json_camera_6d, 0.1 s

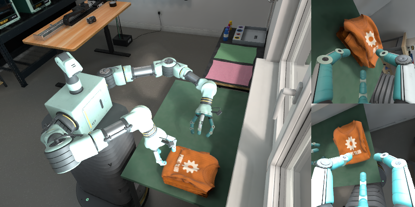R 40 213 970, 40 69 60, -86 51 -1, 60, tips 0 -38 146, 33 19 147, -33 19 146. L 228 151 1189, -22 97 -13, -28 -19 -94, 71, tips 0 43 147, 37 -22 147, -38 -22 146. Base. Camera 1094, -9 -73 -68
{"right": {"position": [0.040, 0.213, 0.970], "rotation": [0.313, 0.508, -0.802, -0.860, 0.510, -0.013], "gripper": 0.060, "thumb": [0.000, -0.038, 0.146], "index": [0.033, 0.019, 0.147], "middle": [-0.033, 0.019, 0.146]}, "left": {"position": [0.228, 0.151, 1.189], "rotation": [0.935, 0.176, -0.308, -0.275, -0.186, -0.943], "gripper": 0.071, "thumb": [0.000, 0.043, 0.147], "index": [0.037, -0.022, 0.147], "middle": [-0.038, -0.022, 0.146]}, "base": [0.000, 0.000, 0.000]}

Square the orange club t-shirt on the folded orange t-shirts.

{"right": {"position": [0.024, 0.190, 0.962], "rotation": [0.210, 0.518, -0.829, -0.887, 0.458, 0.062], "gripper": 0.061, "thumb": [0.000, -0.038, 0.146], "index": [0.033, 0.019, 0.147], "middle": [-0.033, 0.019, 0.146]}, "left": {"position": [0.228, 0.151, 1.189], "rotation": [0.935, 0.175, -0.308, -0.275, -0.186, -0.943], "gripper": 0.071, "thumb": [0.000, 0.043, 0.147], "index": [0.037, -0.022, 0.147], "middle": [-0.038, -0.022, 0.146]}, "base": [0.000, 0.000, 0.000]}
